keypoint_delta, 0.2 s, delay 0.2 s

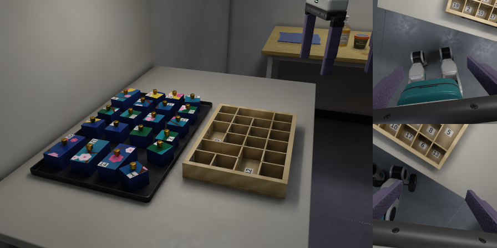R 337 278 854, 0 100 0, -7 0 100, 128. L 333 193 498, 0 100 0, -7 0 100, 128. Base. Camera 484, 0 48 88, 100 1 0

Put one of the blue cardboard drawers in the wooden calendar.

B507500513
